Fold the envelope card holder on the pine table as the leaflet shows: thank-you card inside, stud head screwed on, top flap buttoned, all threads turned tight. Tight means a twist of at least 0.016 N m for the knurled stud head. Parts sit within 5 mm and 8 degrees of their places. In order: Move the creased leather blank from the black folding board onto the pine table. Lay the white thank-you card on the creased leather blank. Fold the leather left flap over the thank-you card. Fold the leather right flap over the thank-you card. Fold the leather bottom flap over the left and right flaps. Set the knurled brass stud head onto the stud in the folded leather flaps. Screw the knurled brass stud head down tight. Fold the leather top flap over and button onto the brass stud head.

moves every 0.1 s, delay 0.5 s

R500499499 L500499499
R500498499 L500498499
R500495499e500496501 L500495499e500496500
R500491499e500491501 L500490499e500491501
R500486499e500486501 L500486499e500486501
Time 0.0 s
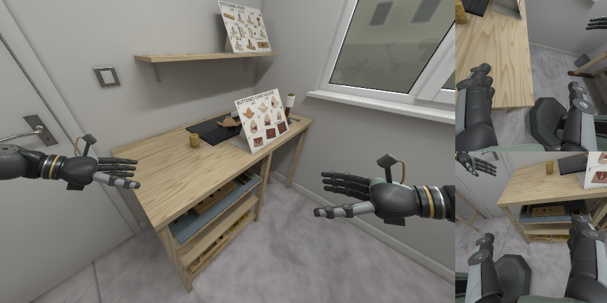C535 R565582314425545549561515578126t500425645i523574647m500574647r477574647e638534203 L429585334577553536556472422126t500576645i523426647m500426647r477426647e379502243 E501535

R500483499e500483501 L500483499e500483501
R500479499e500481500 L500479499e500481500
R500475499e500481499 L500475499e500479498
R500474499e500480499 L500474499e500479498
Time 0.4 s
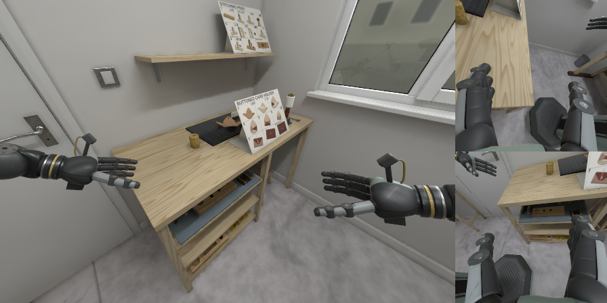C535 R565582314425545549561516578126t500425645i523574647m500574647r477574647e638534203 L429584334577553536556472422126t500576645i523426647m500426647r477426647e379502242 E501535

R500477499e500479500 L500477499e500479500
R500480499e500480501 L500480499e500480501
R500480499e500481500 L500480499e500481501
R500481499e500481500 L500481499e500481501
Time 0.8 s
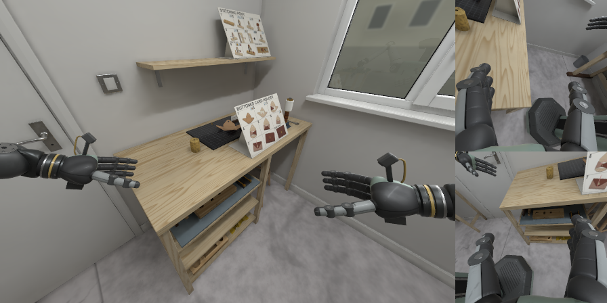C535 R565581314425545549561516578126t500425645i523574647m500574647r477574647e638535203 L429584334577553536556472422126t500576645i523426647m500426647r477426647e379503242 E501535

R500480499e500481500 L500480498e500481500
R500482499e501482501 L500482498e499482501
R500480499e501481501 L500480499e499481501
R500478499e500480500 L500478499e500480500
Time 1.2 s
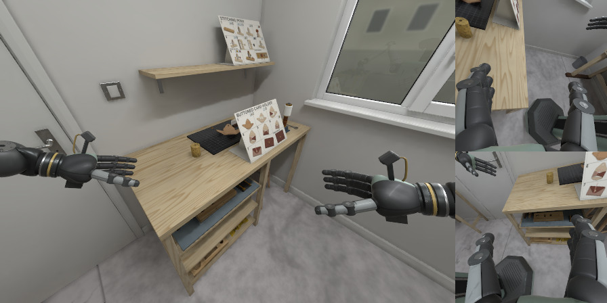C535 R565580314425545549561516578126t500425645i523574647m500574647r477574647e638535202 L429583335577553536556472422126t500576645i523426647m500426647r477426647e379503242 E501535

R500481498e500481500 L500481499e500481501
R500480498e500481500 L500480499e500481501
R500480499e500481501 L500480499e499481501
R500480499e501480501 L500480499e499481501
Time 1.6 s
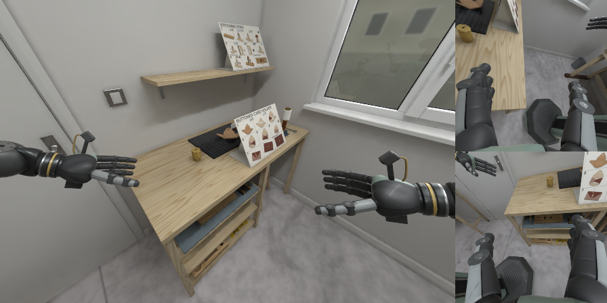C535 R565580314425545549561516578126t500425645i523574647m500574647r477574647e638535202 L429583334577553536556472422126t500576645i523426647m500426647r477426647e379503242 E501535

R500480499e500480501 L500480499e500480501
R500480499e500480501 L500480499e500480501
R500479499e500480501 L499479499e500480500
R500480499e501481501 L500480498e499481501
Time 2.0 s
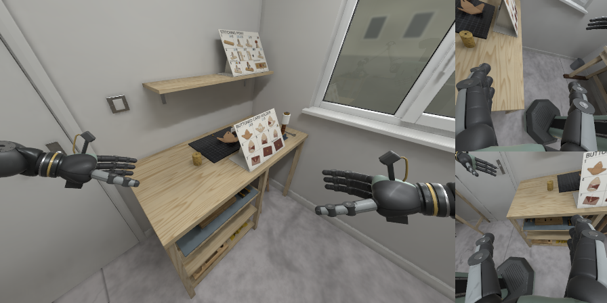C535 R565580314425545549561516578126t500425645i523574647m500574647r477574647e637535202 L429583334577553536556472422126t500576645i523426647m500426647r477426647e379503242 E501535

R500479499e500480501 L500479498e500480500
R500479499e500480500 L500479499e500480500
R500480498e500481500 L500480499e500481501
R499481498e501481500 L500480499e500481501
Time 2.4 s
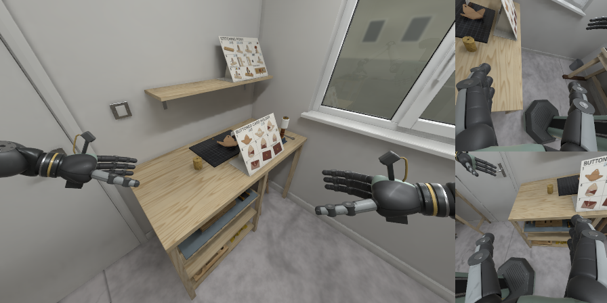C535 R565580314425545549561516578126t500425645i523574647m500574647r477574647e638535202 L429583334577553536556472422126t500576645i523426647m500426647r477426647e379503242 E501535

R499481499e501481501 L500481499e499481501
R500480499e501480501 L500480499e500480501
R500479499e500480500 L500479499e500480501
R500481499e500481501 L500481498e500481501
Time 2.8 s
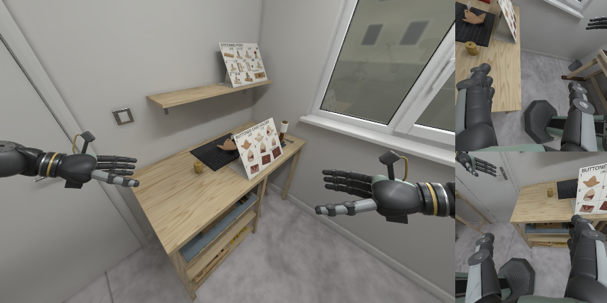C535 R565580314425545549561516578126t500425645i523574647m500574647r477574647e638535202 L429583334577553536556472422126t500576645i523426647m500426647r477426647e379503241 E501535

R500485499e501482502 L500484498e499482503
R500490498e501486502 L500490499e498487503
R500494499e501492501 L500494499e499493502
hold
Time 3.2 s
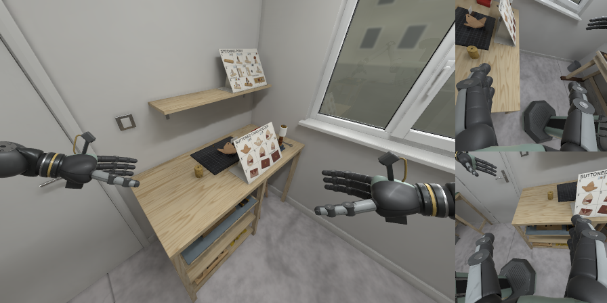C535 R565581314425545549561516578126t500425645i523574647m500574647r477574647e638535202 L429583334577553536556472422126t500576645i523426647m500426647r477426647e379503242 E501535

R500498499
L500498499
hold
hold
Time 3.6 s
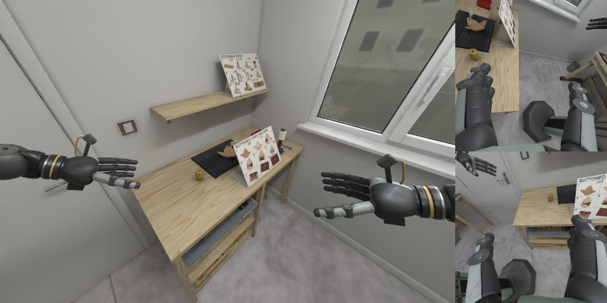C535 R565583314425545549561516578126t500425645i523574647m500574647r477574647e638534203 L429585334577553536556472422126t500576645i523426647m500426647r477426647e379502243 E501535

B501499500
B504497500
B509494500
B515490500
B520487499
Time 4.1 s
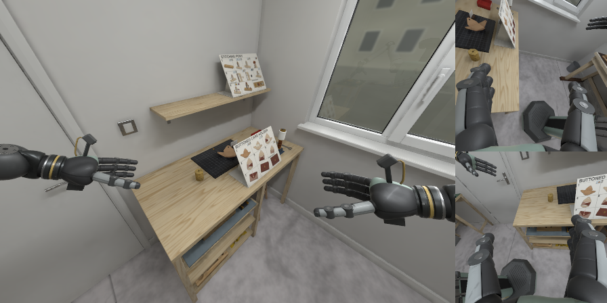C535 R565582314425545549561516578126t500425645i523574647m500574647r477574647e638534203 L429585334577553536556472422126t500576645i523426647m500426647r477426647e379502242 E501535

B525483499
B529480499
L501499500 B533477500
B537475499
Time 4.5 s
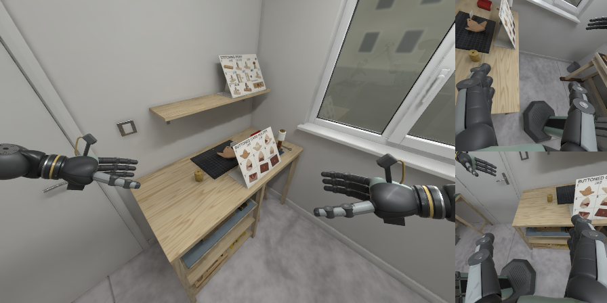C535 R565582314426545549561515578126t500425645i523574647m500574647r477574647e638535203 L429584335577552536556472422126t500576645i523426647m500426647r477426647e379502243 E501535

B542472499
B545470499
B548467499
B551465499
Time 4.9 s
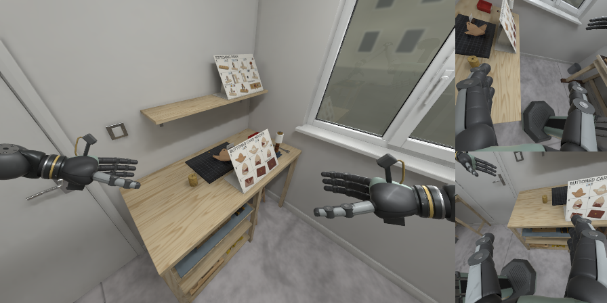C535 R565582314426545549561515578126t500425645i523574647m500574647r477574647e638534203 L429585335577553536556472422126t500576645i523426647m500426647r477426647e379502243 E501535

B554464499
B555463499
B557461498
B558460498
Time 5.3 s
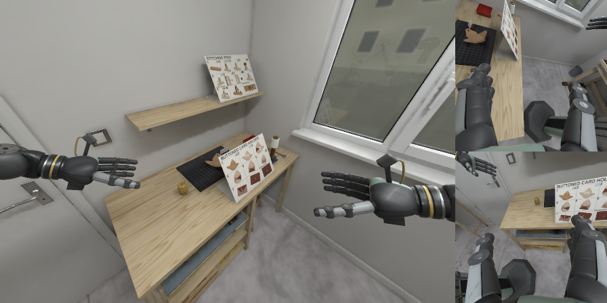C535 R565582314426545549561515578126t500425645i523574647m500574647r477574647e636534201 L429584335577552536556472422126t500576645i523426647m500426647r477426647e377502240 E501535

B559460499
B560459499
B560459499
B560460498
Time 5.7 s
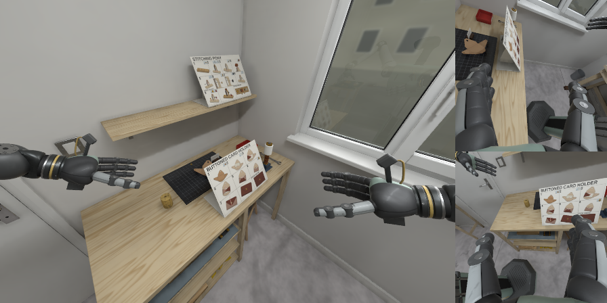C535 R565582314425545549561515578126t500425645i523574647m500574647r477574647e636534200 L429584335577553536556472422126t500576645i523426647m500426647r477426647e377502240 E501535

B558461499
B557461499
B556462499
B553464498
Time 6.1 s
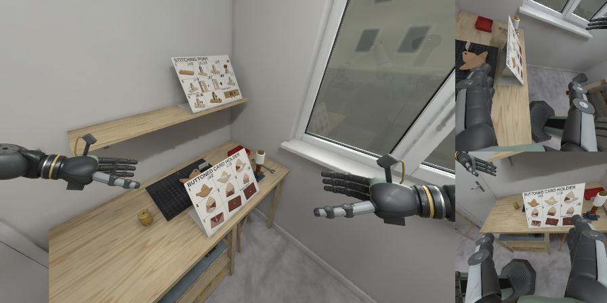C535 R565582314425545549561516578126t500425645i523574647m500574647r477574647e635534200 L429584334577553536556472422126t500576645i523426647m500426647r477426647e376502239 E501535

B550466499
B546468499
B544470499
B540473499
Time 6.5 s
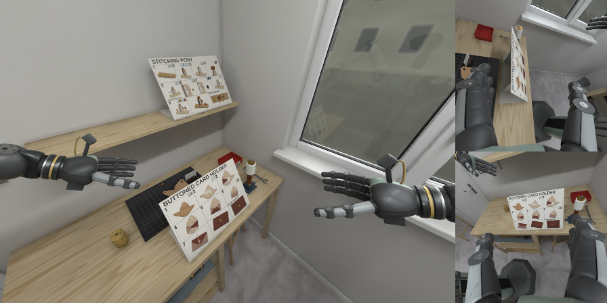C535 R565582314425545549561516578126t500425645i523574647m500574647r477574647e636534199 L429584334577553536556472422126t500576645i523426647m500426647r477426647e376502239 E501535

B536476499
B532478499
B528481499
B523485500
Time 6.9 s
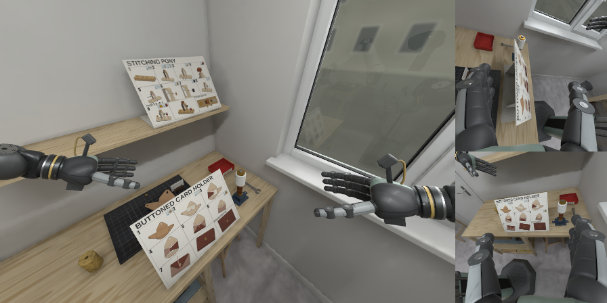C535 R565582313425545549561516578126t500425645i523574647m500574647r477574647e636534200 L428584334577553536556472422126t500576645i523426647m500426647r477426647e377502239 E501535

B517488500
B513491500
B508495500
hold
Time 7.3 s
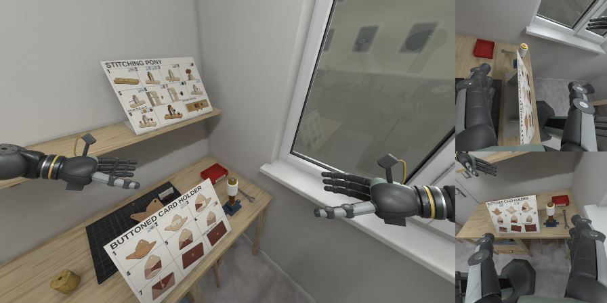C535 R565582313425545549561516578126t500425645i523574647m500574647r477574647e636534200 L428584334577553536556472422126t500576645i523426647m500426647r477426647e377502240 E501535

hold
hold
hold
hold
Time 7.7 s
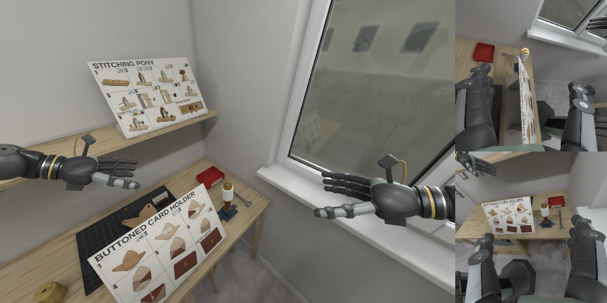C535 R565582313425545549561516578126t500425645i523574647m500574647r477574647e637534201 L428584334577553536556472422126t500576645i523426647m500426647r477426647e378502241 E501535

hold
E510503
E534509
E567517
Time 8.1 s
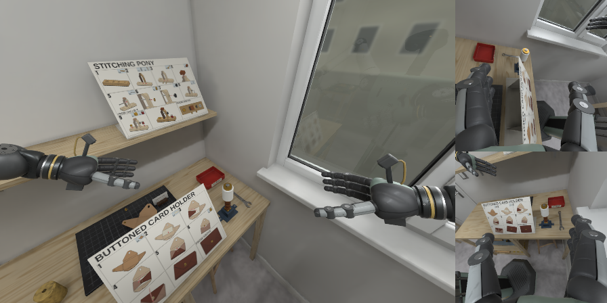C535 R565582314425545549561515578126t500425645i523574647m500574647r477574647e638534203 L429584334577552536556472422126t500576645i523426647m500426647r477426647e379502243 E501535

E598526
E620531
E625533
E614530
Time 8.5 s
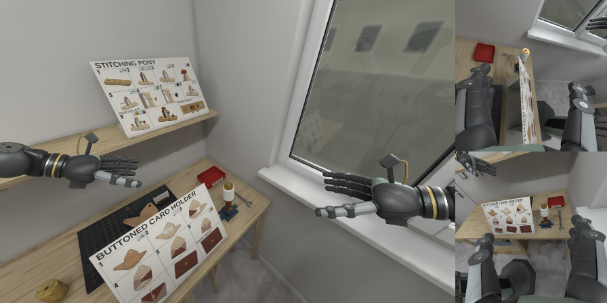C536 R567582312426545550562516577126t500425645i523574647m500574647r477574647e637534200 L431584336578553534554472421126t500576645i523426647m500426647r477426647e379502245 E502535

E588523
E552514
hold
hold
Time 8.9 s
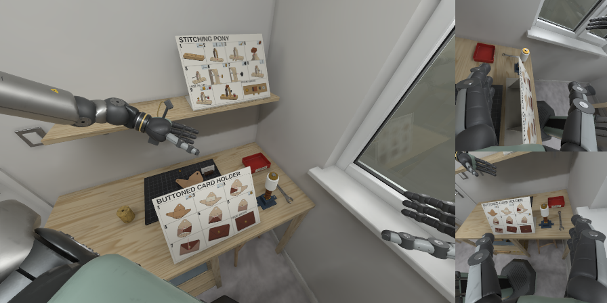C543 R599579272459545579591516538126t500425645i523574647m500574647r477574647e608531139 L490581357585553494511472405126t500576645i523426647m500426647r477426647e402499301 E530542

hold
hold
hold
hold
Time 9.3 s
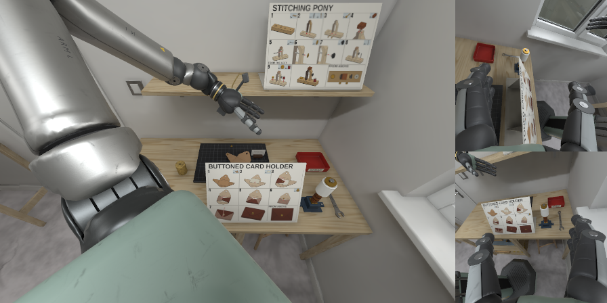C547 R608577242484545588598516510126t500425645i523574647m500574647r477574647e578530113 L528580355579553469483472406126t500576645i523426647m500426647r477426647e427497327 E547547

hold
Li500495498r500495498
Li500485492r500485492
Li500483491r500483491
Li500477486r500477486
hold
Li500489491r500489491
hold
